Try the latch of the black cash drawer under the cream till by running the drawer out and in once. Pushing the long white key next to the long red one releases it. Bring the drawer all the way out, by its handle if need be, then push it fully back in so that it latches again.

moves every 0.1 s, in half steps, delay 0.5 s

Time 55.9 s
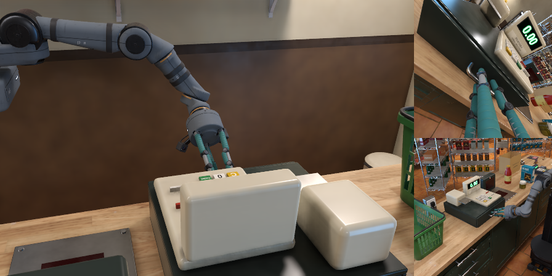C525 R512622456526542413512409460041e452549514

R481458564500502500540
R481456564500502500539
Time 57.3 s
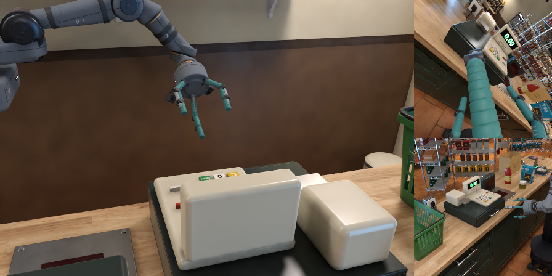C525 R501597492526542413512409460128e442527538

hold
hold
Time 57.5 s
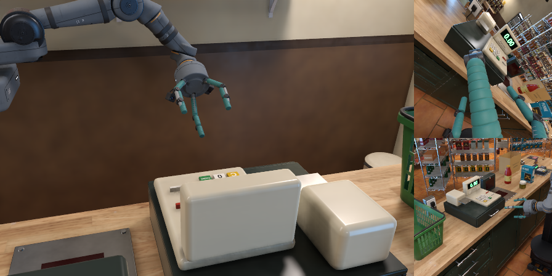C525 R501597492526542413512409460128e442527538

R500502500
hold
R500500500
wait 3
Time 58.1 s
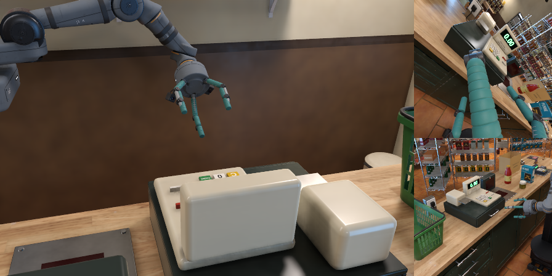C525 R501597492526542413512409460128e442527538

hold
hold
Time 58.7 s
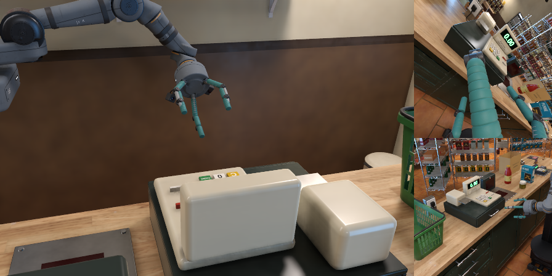C525 R501598492526542413512409460128e442527538

hold
hold
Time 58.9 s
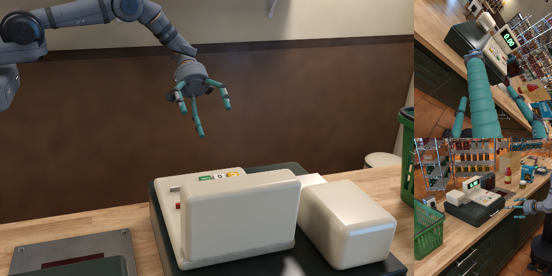C525 R501598492526542413512409460128e442527538

done
